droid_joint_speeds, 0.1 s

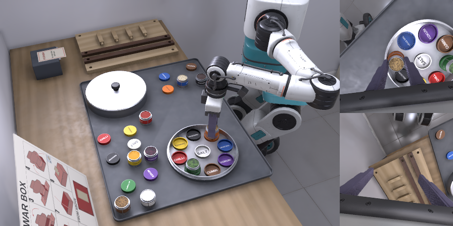R joints 124 17 -106 68 -58 98 -132, 514 -107 253, 0 0 -100, 0 100 0, 128. L joints 90 125 -87 133 92 -92 9, 188 485 50, 0 0 -100, -2 100 0, 44. Torso joints 272. Base. Camera 100 1378 983, 19 -69 -69, -97 -25 -1

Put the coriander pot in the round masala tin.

[0.00, 0.00, 0.00, 0.00, 0.00, 0.00, 0.00, 0.00, -0.03, 0.00, -0.09, -0.01, -0.07, 0.09, -0.01, 0.73, 0.000, 0.000, 0.000, 0.00]
